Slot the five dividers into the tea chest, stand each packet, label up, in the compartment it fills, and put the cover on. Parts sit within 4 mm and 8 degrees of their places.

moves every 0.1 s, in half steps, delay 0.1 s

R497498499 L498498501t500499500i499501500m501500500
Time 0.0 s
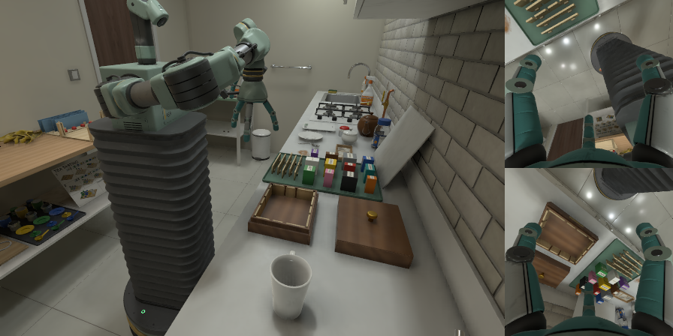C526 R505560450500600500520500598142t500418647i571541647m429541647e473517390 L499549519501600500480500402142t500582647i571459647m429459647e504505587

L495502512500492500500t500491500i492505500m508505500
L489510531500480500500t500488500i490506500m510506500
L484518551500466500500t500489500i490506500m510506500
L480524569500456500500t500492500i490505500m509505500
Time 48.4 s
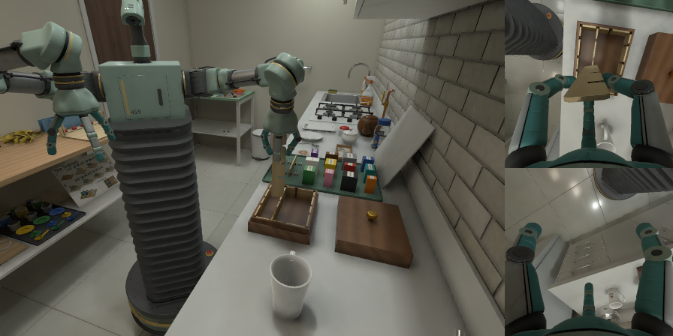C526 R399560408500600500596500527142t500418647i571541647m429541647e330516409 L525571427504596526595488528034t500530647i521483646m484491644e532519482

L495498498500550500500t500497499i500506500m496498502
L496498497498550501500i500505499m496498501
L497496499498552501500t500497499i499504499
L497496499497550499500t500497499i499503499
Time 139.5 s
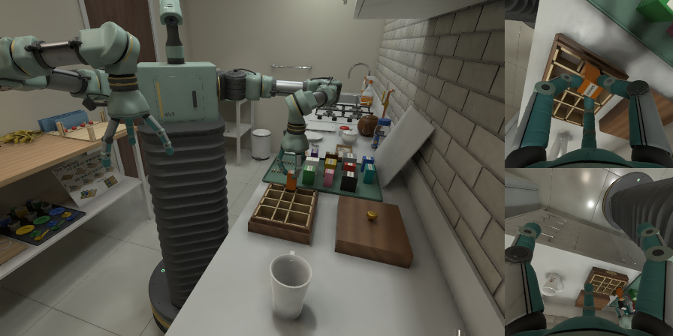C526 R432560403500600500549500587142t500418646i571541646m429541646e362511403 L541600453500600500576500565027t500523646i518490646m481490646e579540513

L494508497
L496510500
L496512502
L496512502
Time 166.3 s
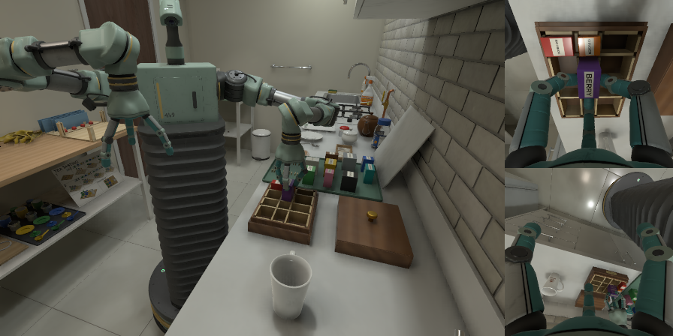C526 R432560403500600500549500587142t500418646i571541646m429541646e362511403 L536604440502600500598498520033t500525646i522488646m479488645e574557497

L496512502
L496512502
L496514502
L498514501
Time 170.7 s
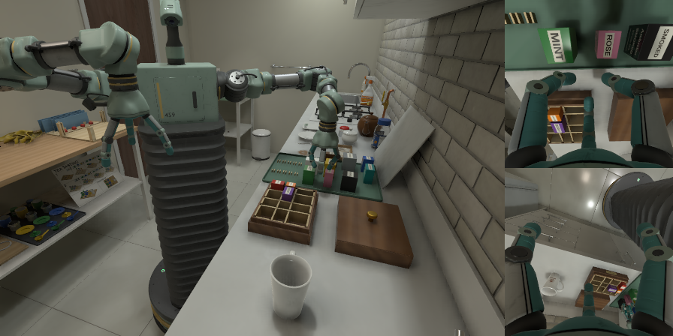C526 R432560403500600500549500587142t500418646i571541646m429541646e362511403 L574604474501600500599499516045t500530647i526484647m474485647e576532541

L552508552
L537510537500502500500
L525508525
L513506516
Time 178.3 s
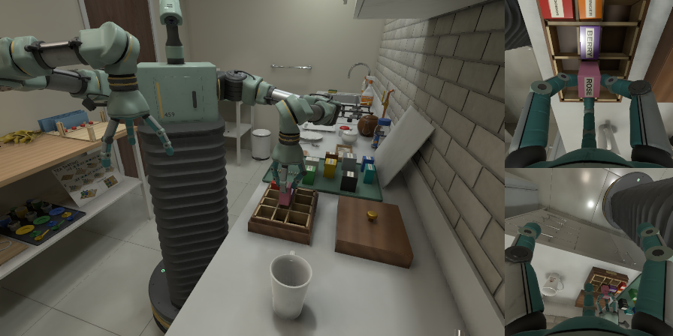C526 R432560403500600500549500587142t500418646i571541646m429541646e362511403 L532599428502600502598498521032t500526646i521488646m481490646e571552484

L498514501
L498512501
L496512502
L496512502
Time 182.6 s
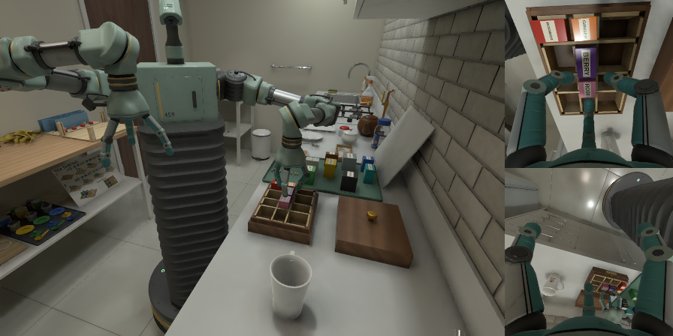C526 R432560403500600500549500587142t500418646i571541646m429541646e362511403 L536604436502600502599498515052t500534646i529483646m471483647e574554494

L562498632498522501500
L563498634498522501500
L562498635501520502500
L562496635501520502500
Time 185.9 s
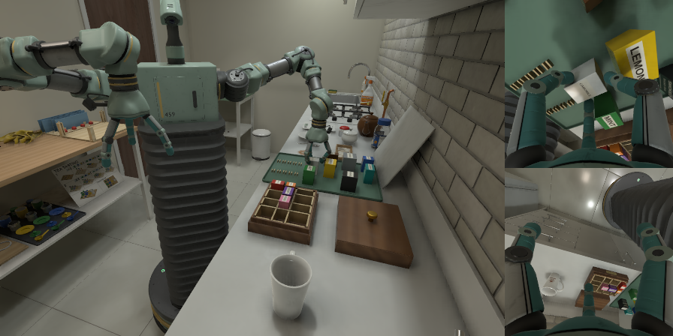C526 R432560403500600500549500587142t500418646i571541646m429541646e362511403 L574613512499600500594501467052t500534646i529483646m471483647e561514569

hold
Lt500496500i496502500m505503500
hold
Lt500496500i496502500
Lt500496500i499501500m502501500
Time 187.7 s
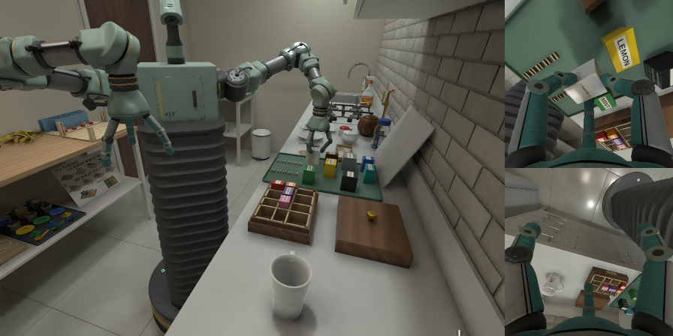C526 R432560403500600500549500587142t500418646i571541646m429541646e362511403 L573598510500600500594500467041t500528646i525486646m475486646e557510572

L468444404
L461468383
R498498501 L457484371e580570397
L455492366500500500500
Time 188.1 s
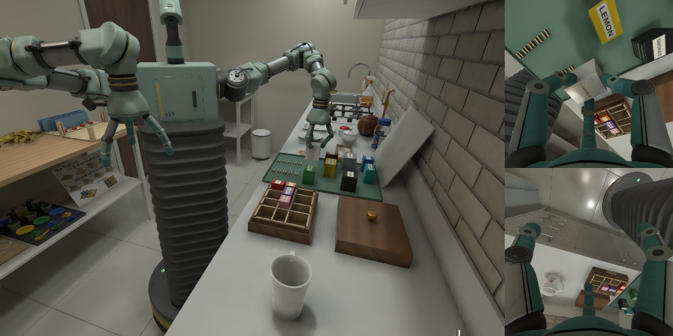C526 R432560403500600500549500587142t500418646i571541646m429541646e362511403 L568590493500600500594500467041t500528646i525486646m475486646e565512561

L454496364
L454496364
L454498364500500500500
L454498364
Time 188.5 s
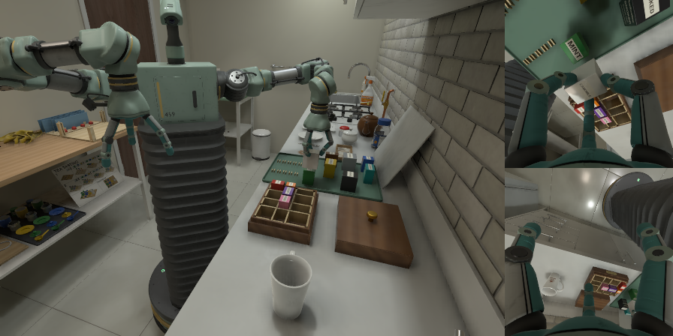C526 R432560403500600500549500587142t500418646i571541646m429541646e362511403 L562589471500600500594500467041t500528646i525486646m475486646e576531540

L453498362i486506495m514506495
L453496362e501598321
L451494363e492550335
L454494373e486508349
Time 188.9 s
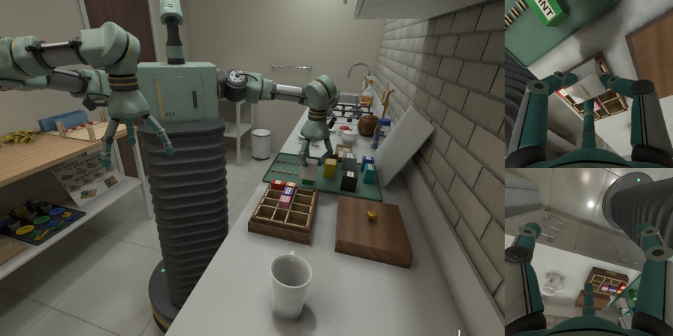C526 R432560403500600500549500587142t500418646i571541646m429541646e362511403 L555590450499600500594501467041t500528646i525485646m475486646e578549514

L458492382e483492369
L465494399e482488392
L470498412e480486406
L476508429e482492426
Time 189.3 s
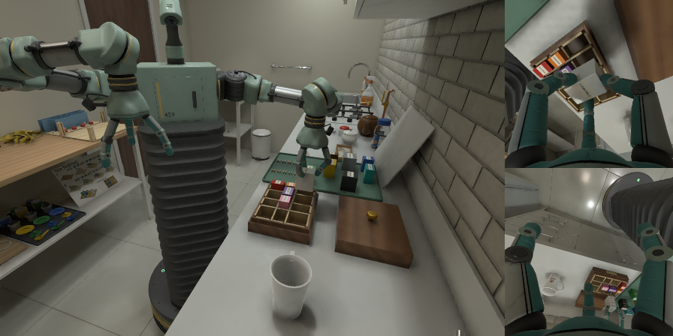C526 R432560403500600500549500587142t500418646i571541646m429541646e362511403 L550589434500600501594501467041t500528646i525485646m475486646e576549499

L479518443e482506444
L486522460e485512458
L489520474
hold
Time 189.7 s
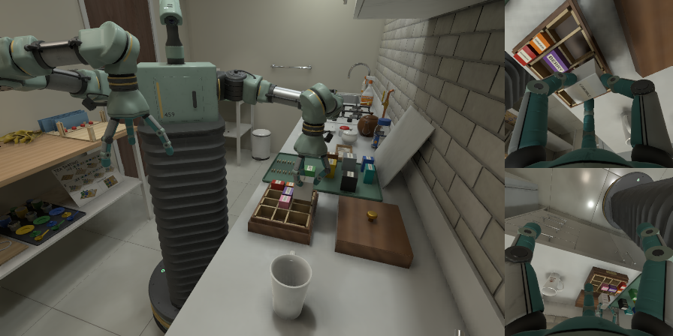C526 R432560403500600499549500587142t500418646i571541646m429541646e362511403 L547592425500600500594500467041t500528646i525485646m475486646e573548489

hold
hold
hold
hold
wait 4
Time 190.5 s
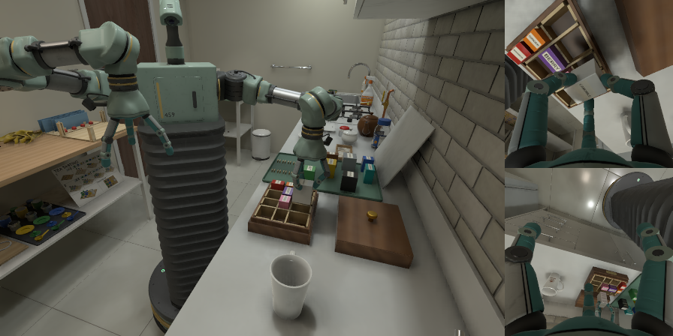C526 R432560403500600500549500587142t500418646i571541646m429541646e362511403 L547593424500600500594500467041t500528646i525485646m475486646e573549487

Lm515505495
L496500502
L497504504
L496508505501500502500
L496510505
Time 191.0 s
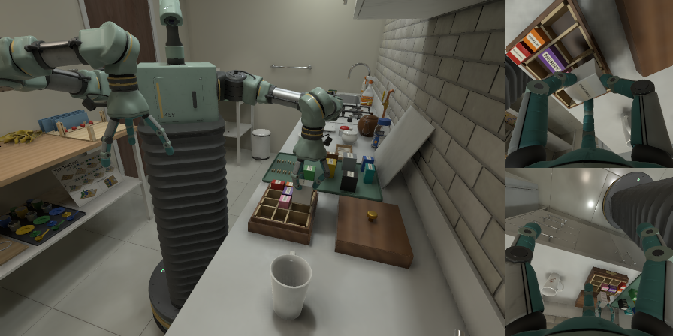C526 R432560403500600500549500587142t500418646i571541646m429541646e362511403 L547594424500600500594500467041t500528646i525485646m476485646e573550488

L496512505
L497512504
L497512504
L499512503
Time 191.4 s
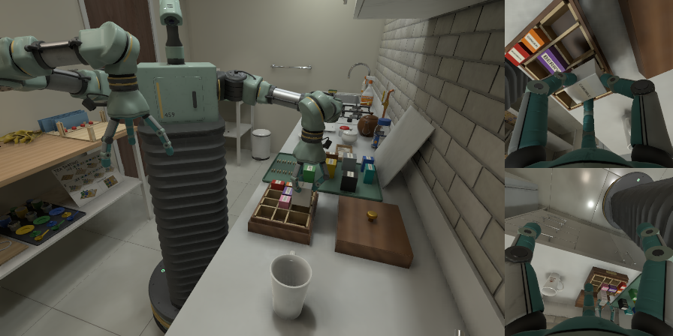C526 R432560403500600500549500587142t500418646i571541646m429541646e362511403 L546596424499600501594501467041t500528646i525485646m476485646e573551488

L498512501i485506494
L498512501
L496512502
L496512502
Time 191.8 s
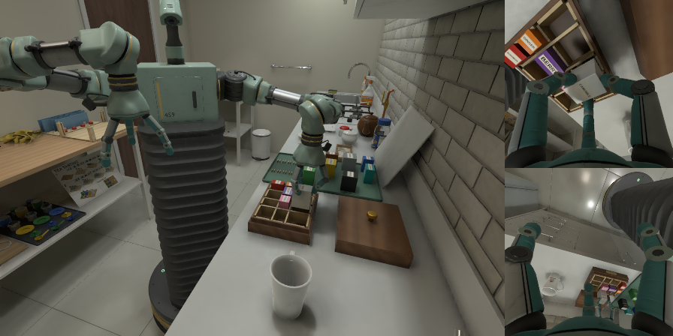C526 R432560403500600500549500587142t500418646i571541646m429541646e362511403 L546599424499600501594501467041t500528646i525485646m476485646e573552488

L496514502
L496514502
L496514502
L498512501
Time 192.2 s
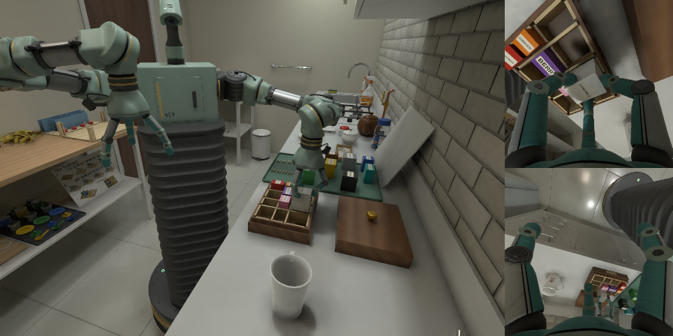C526 R432560403500600500549500587142t500418646i571541646m429541646e362511403 L546601424499600501594501467041t500528645i525485646m476485646e572553489

L498512501
L498512501
L496512502
L496512502
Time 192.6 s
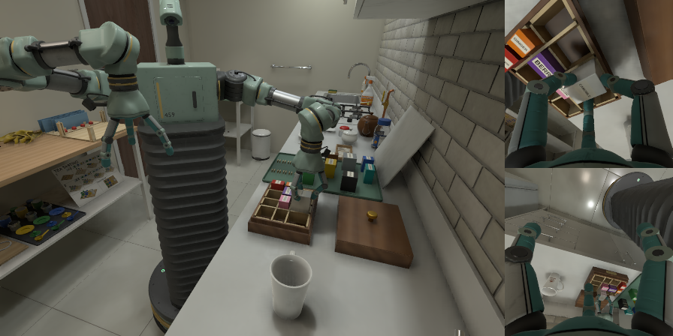C526 R432560403500600500549500587142t500418646i571541646m429541646e362511403 L546604424499600501594501467041t500528645i525485646m476485646e572555489

L496512502
L499512503
L499514503
L499514503
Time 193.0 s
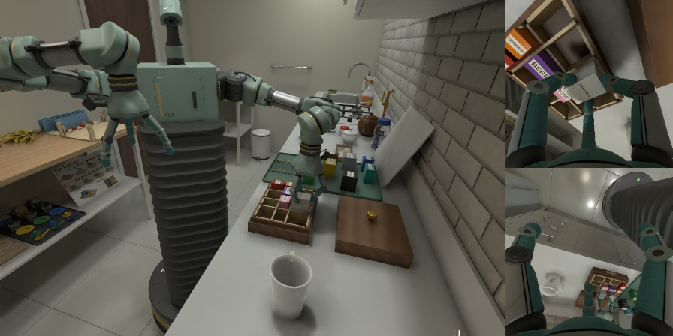C526 R432560403500600500549500587142t500418646i571541646m429541646e362511403 L546607424499600501594501467041t500528645i525485646m476485646e572556489

L496514502
L496512502
L496512502t500493498i485505494m515506494
L498512501
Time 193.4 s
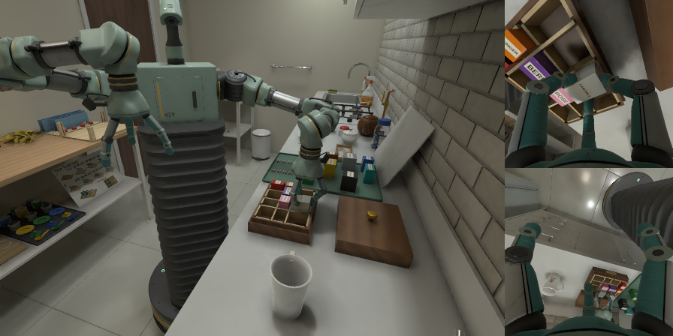C526 R432560403500600500549500587142t500418646i571541646m429541646e362511403 L546609424499600501594501467041t500528645i525485646m476485646e572557489

L498512501
L498512501
hold
hold
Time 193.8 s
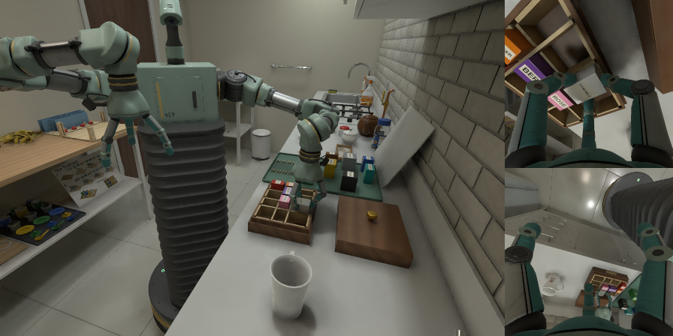C526 R432560403500600500549500587142t500418646i571541646m429541646e362511403 L546612424499600501594501467041t500528646i525485646m476485646e571559490

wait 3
L498500501
hold
hold
Lt500496499i491503497m508503497
Lt500499500i499500500m501500500
Lt500501500i501499500m499499500
Lt500503500i502499500m498499500
Lt500504500i502499500m498499500
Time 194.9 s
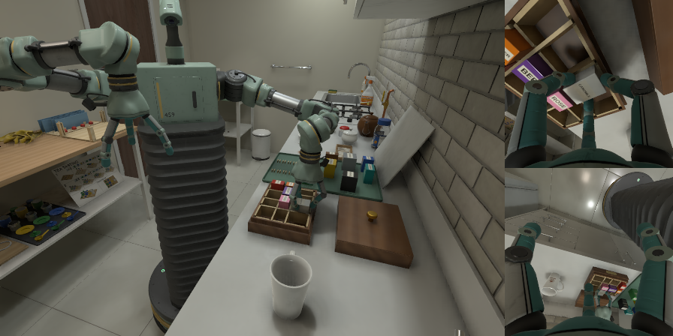C526 R432560403500600500549500587142t500418646i571541646m429541646e362511403 L547612424499600501594501467044t500529646i527484646m474485646e571559490

Lt500503500m498499500
Lt500501500
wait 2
Lm499499500
Lt500501500
Li501500500
Lt500502500m499500500
Lt500501501
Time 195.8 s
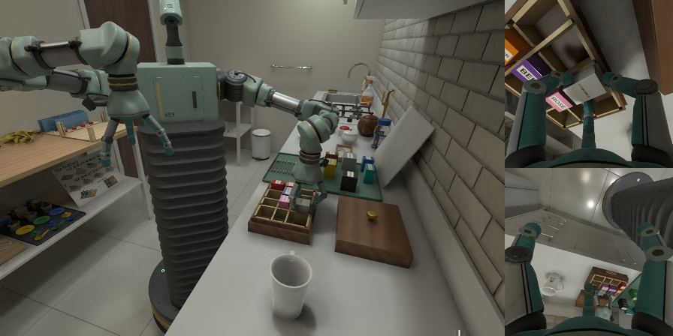C526 R432560403500600500549500587142t500418646i571541646m429541646e362511403 L546612424499600501594501467051t500533646i529483646m471483647e571559490

Lt500504501i503498500m496499500
L500482504t500511500i509495500m491495500
L502466508t500510500m491495500
L511452521498496501500
L523448540498492501500
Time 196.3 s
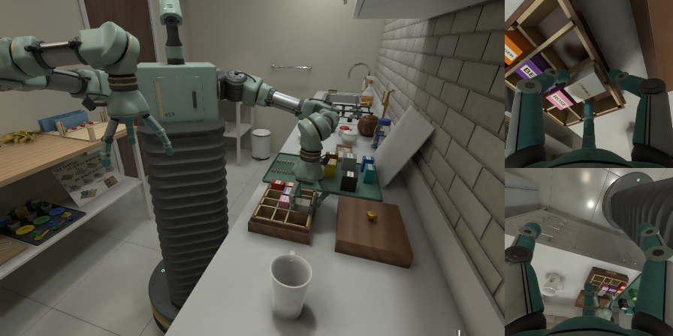C526 R432560403500600500549500587142t500418646i571541646m429541646e362511403 L547610424499600501594501467068t500543646i536479646m464479647e572558490

L543458565500488500500t500501500
L561472590500484500500
L574486610500482500500
L581494620500480500500
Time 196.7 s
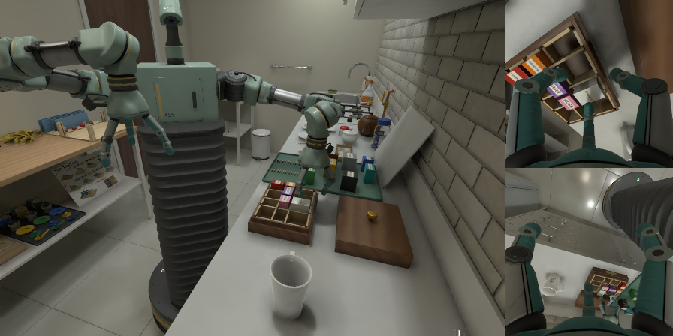C526 R432560403500600500549500587142t500418646i571541646m429541646e362511403 L554604434499600500596501473072t500544647i538478646m462478647e575554498

L585496625499480498500
L585498625501482497500
L585496625501482497500
L585496625500482500500
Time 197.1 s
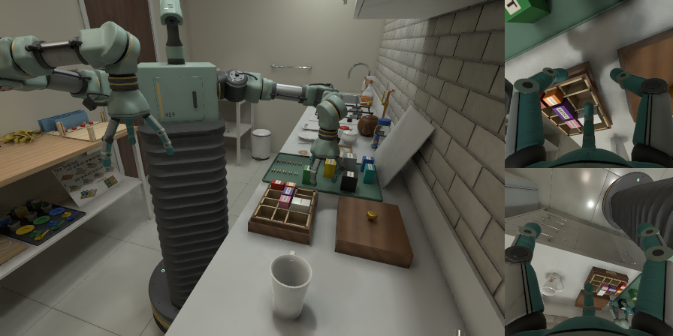C526 R432560403500600500549500587142t500418646i571541646m429541646e362511403 L567604453499600500599501483072t500544647i538478646m462478647e578547520

L585496625500480500500
L586496626500480500500
L586496626499480498500
L586496626499482498500
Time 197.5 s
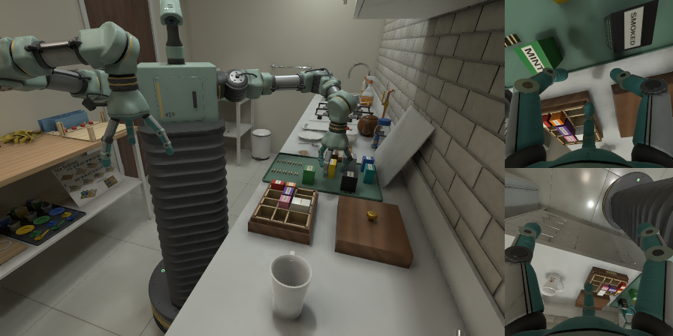C526 R432560403500600500549500587142t500418646i571541646m429541646e362511403 L581604472499600500600501493072t500544647i538478646m462478647e576534539

L585496625499480498500
L585496625500482500500
L585496625500480500500
L585496625499482498500
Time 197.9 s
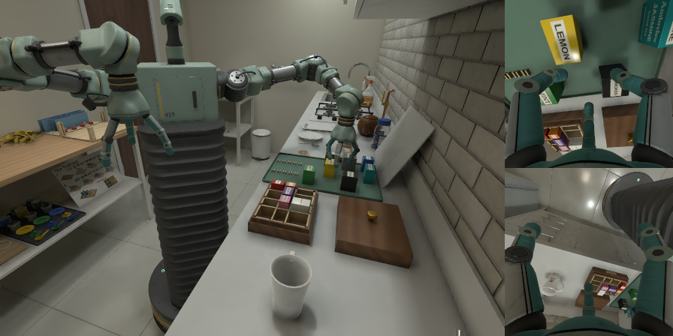C526 R432560403500600500549500587142t500418646i571541646m429541646e362511403 L595604491499600500600501503072t500544647i538478646m462478647e571522552

L584498621501480497500
L578498615501482497500e482486530
L569498602501482497500e489498522
L560496588499482498500
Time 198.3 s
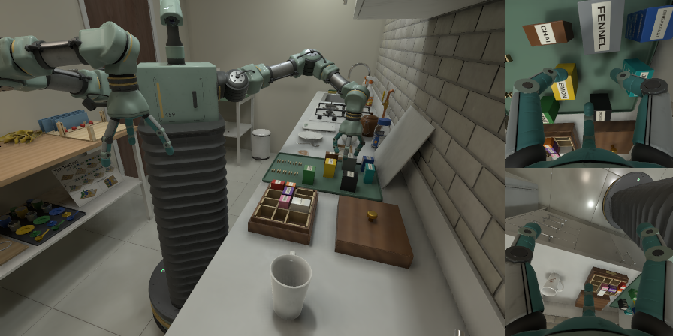C526 R432560403500600500549500587142t500418646i571541646m429541646e362511403 L610604511500600499599500515072t500544647i538478646m462478647e566516560

L547502572500484500500
L538508559500486500500
L527510542
L518508529
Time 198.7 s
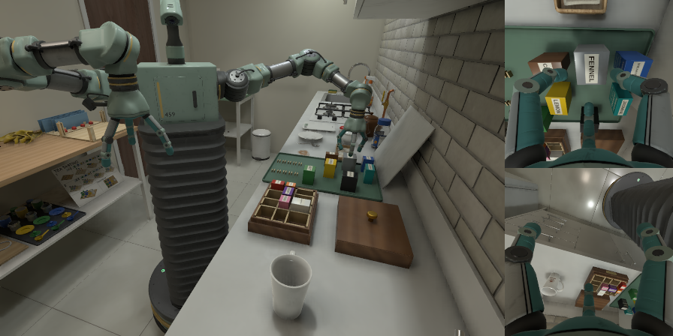C526 R432560403500600500549500587142t500418646i571541646m429541646e362511403 L616605521500600499598501522072t500544647i538478646m462478647e566517561

L508506516
hold
hold
L496500502
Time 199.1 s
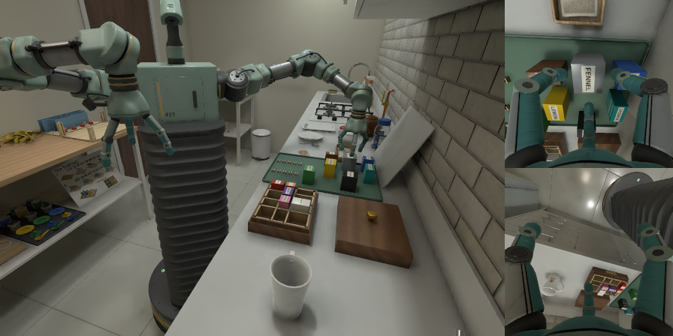C526 R432560403500600500549500587142t500418646i571541646m429541646e362511403 L618606523500600499597500523072t500544647i538478646m462478647e566518561

hold
hold
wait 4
L496494502
hold
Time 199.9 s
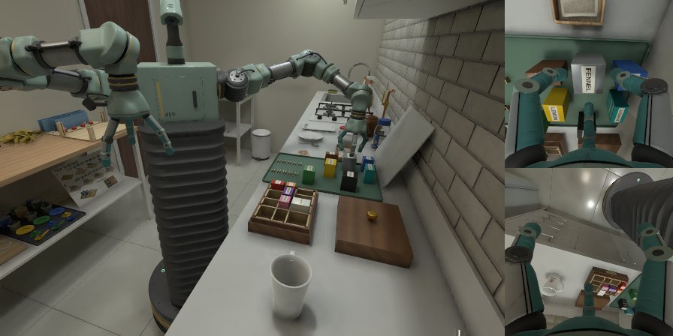C526 R432560403500600500549500587142t500418646i571541646m429541646e362511403 L618607523500600499597500523072t500544647i538478646m462478647e566518561

hold
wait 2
L496512502
L497526504
L497536504502500499500
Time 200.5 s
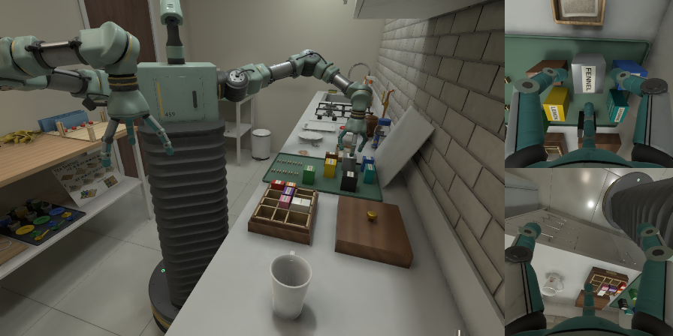C526 R432560403500600500549500587142t500418646i571541646m429541646e362511403 L618607523500600499597500523072t500544647i538478646m462478647e566518561

L498534501
L496522502
hold
hold
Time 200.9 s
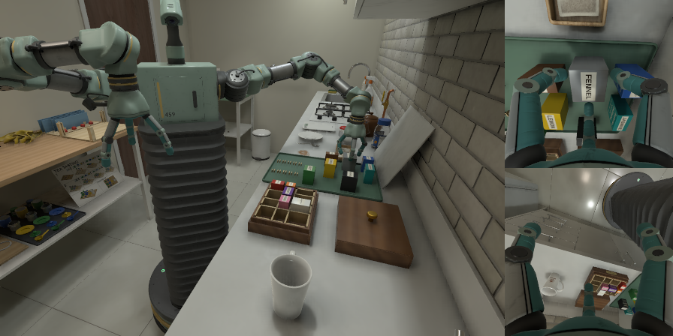C526 R432560403500600500549500587142t500418646i571541646m429541646e362511403 L618613523500600500597500523072t500544647i538478646m462478647e567520560

hold
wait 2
Lt500495500i496502500m504502500
hold
Lt500495500i496502500m504502500
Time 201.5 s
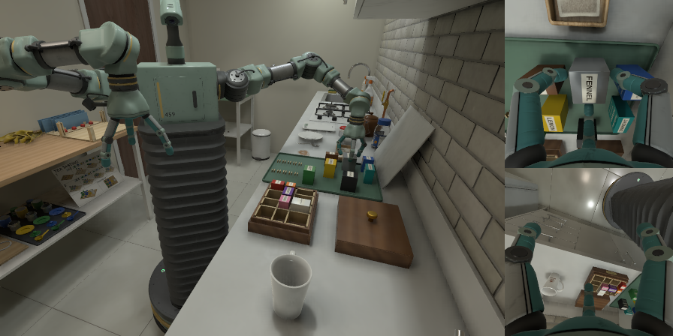C526 R432560403500600500549500587142t500418646i571541646m429541646e362511403 L618613524500600500597500523071t500544647i537478646m462478647e567520560

Lt500499500i500501500m504502500
Lt500498500i498502500m502501500
Lt500494499i492505499m507504499
Lt500489498i486508497m512507497
Lt500488497i485508496m514508496
hold
Li487509496
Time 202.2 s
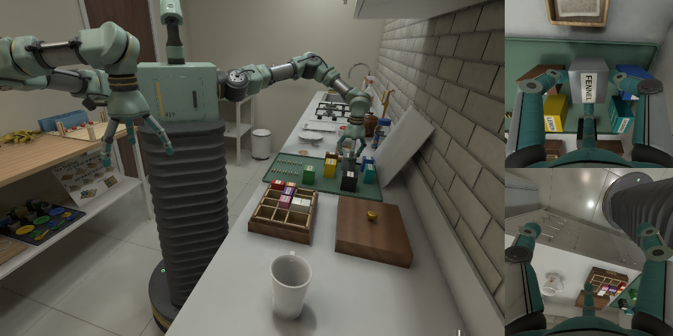C526 R432560403500600500549500587142t500418646i571541646m429541646e362511403 L618613524500600500597500523061t500539647i533480646m467481646e567520560

hold
Li488510496
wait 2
L498480501
L498458501
L495422498
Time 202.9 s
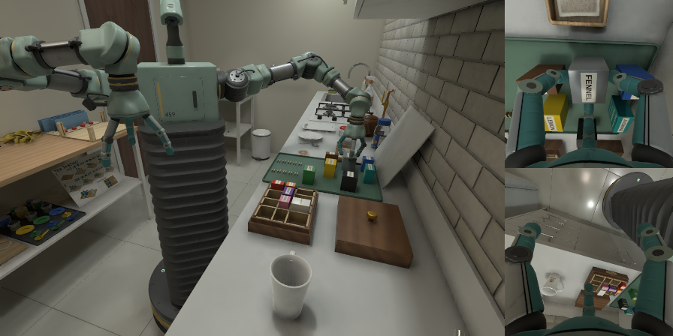C526 R432560403500600500549500587142t500418646i571541646m429541646e362511403 L618612523500600500597500523060t500539646i533480646m468481646e567520560

L490394494e482462516
L479386477
L466394457
L447422429500502500500
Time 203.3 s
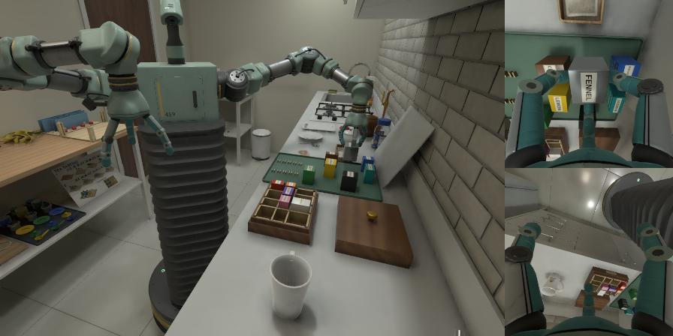C526 R432560403500600500549500587142t500418646i571541646m429541646e362511403 L617597522500600500597500523060t500539646i533480646m468481646e565514563

L433450406
L421474388
L415488380i488511496m511507497
L410494376e531530456
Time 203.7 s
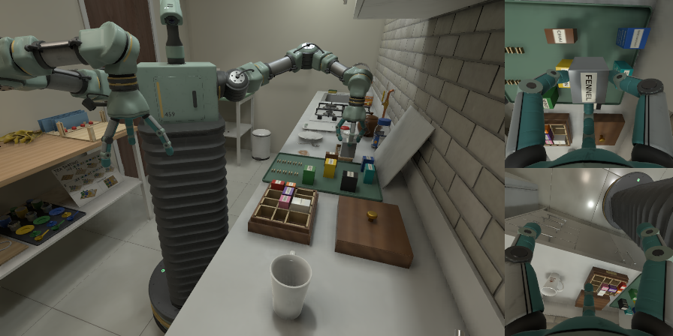C526 R432560403500600500549500587142t500418646i571541646m429541646e362511403 L605590505501600501597499522060t500539646i533480646m468481646e565511560

L410494376498502501500
L407496375
L410496376
L409496374
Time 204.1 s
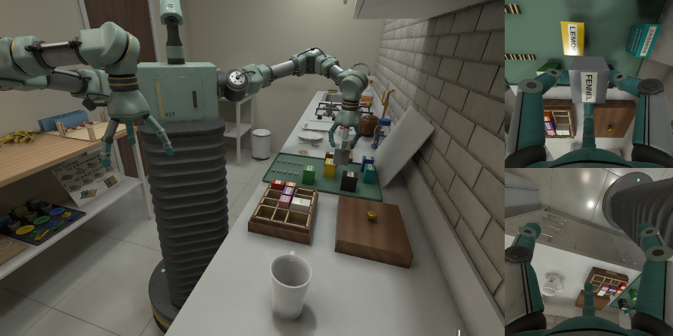C526 R432560403500600500549500587142t500418646i571541646m429541646e362511403 L593589488501600500598499522060t500539646i534481646m468482646e569515554

L410496376
L410496376500502500500
L411498377e532664363
L410498376e519654346
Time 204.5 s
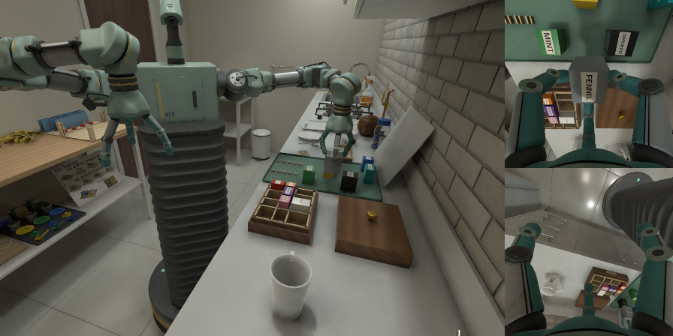C526 R432560403500600500549500587142t500418646i571541646m429541646e362511403 L578589465501600500598499520060t500539646i534481646m468482646e577536536

L407496375e506614343
L406494373e497566339
L406492373500502500500e490526343
L409492374e484502348
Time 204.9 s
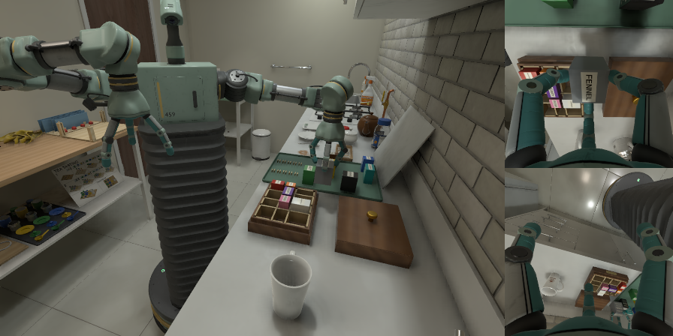C526 R432560403500600500549500587142t500418646i571541646m429541646e362511403 L566590448500600500598500521060t500539646i534481646m468482646e578549518

L410494376i488510496m509507497e478486354
L416494382e472478365
L421496388e466474371
L430494401
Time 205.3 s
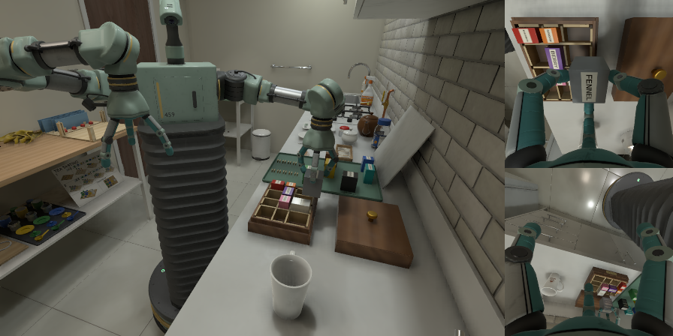C526 R432560403500600500549500587142t500418646i571541646m429541646e362511403 L551589426500600500598500520060t500539646i534481646m468482646e574548491

L438498415
L449506432e467496425
L458516445498502501500e471502441
L469520462
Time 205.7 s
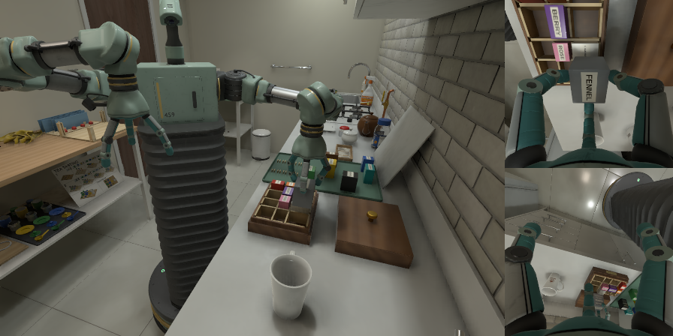C526 R432560403500600500549500587142t500418646i571541646m429541646e362511403 L543590415500600500598500520060t500539646i534481646m468482646e570546480

L478520475
L487514489500500500500
hold
hold
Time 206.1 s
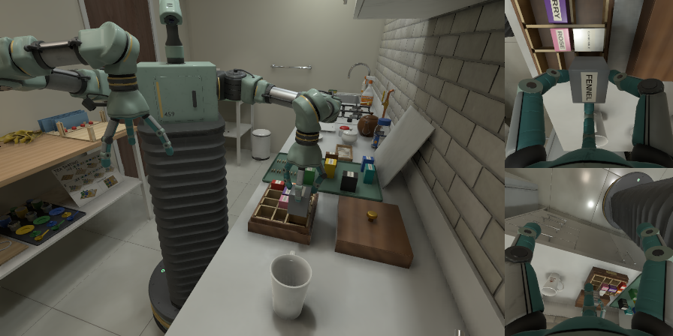C526 R432560403500600500549500587142t500418646i571541646m429541646e362511403 L540593411500600500598500519060t500539646i534481646m468482646e567547475

L499498503
hold
hold
Lt500488497i488511496m508506498
hold
hold
L499496503
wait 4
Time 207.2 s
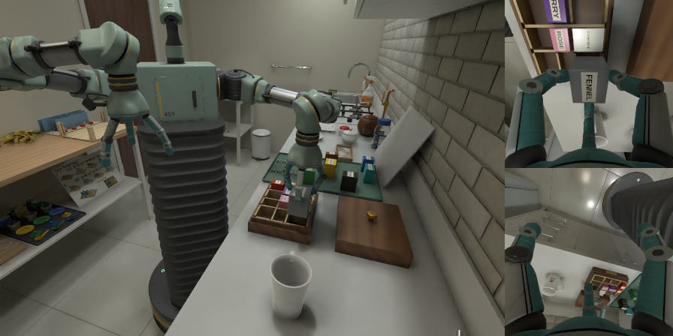C526 R432560403500600500549500587142t500418646i571541646m429541646e362511403 L541593411500600500598500519060t500539646i534481646m468482646e567547475

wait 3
L496498502
L495502503499498498500
L493508504500498496500
L493510504
L495512503
L496512502500500500500
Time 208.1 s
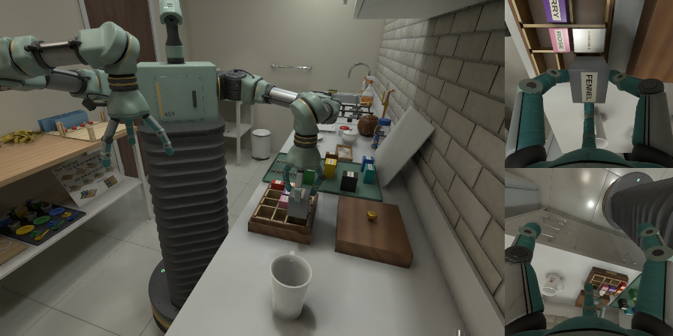C526 R432560403500600500549500587142t500418646i571541646m429541646e362511403 L540595411502600500598498520060t500539646i534481646m468482646e567548475

L496514502i488512495m507506498
L498514501
L498514501
L498512501
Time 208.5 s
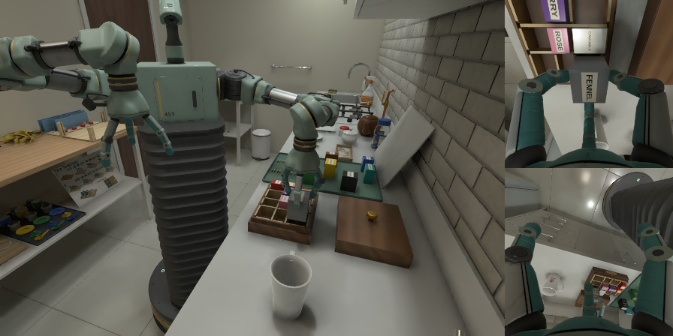C526 R432560403500600500549500587142t500418646i571541646m429541646e362511403 L540598411501600500598499520060t500540646i533481646m468482646e567550475

L497512504
L497512504
L497512504
L499512503
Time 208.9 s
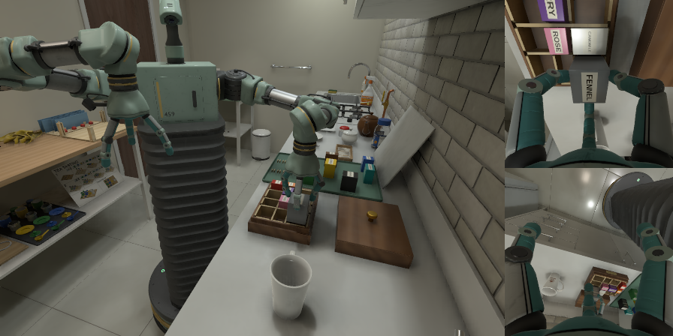C526 R432560403500600500549500587142t500418646i571541646m429541646e362511403 L540600411501600500598499520060t500540646i533481646m468482646e567551475

L498512501
L498512501
L496512502
L496512502
